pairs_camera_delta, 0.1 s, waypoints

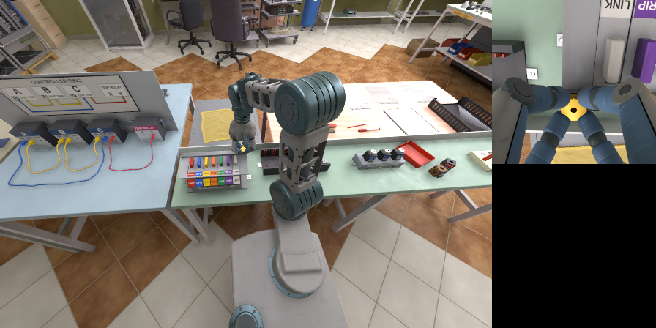R -13 -69 765, 0 59 80, -78 -50 37, 19, tips 0 -19 157, 19 0 157, 0 19 157, -19 0 157. Base. Camera 738, 0 -59 -81

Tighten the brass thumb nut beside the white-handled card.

position x=+1 y=-1 z=+0 rotation rx=+0.1 ry=+23.7 rz=+32.3 grip=-15 thumb thumb_x=+0 thumb_y=+17 thumb_z=-9 index index_x=-24 index_y=+0 index_z=-15 middle middle_x=+0 middle_y=-27 middle_z=-16 ring ring_x=+26 ring_y=+0 ring_z=-15 | base forward=+0 left=+0 turn_left=+0.0
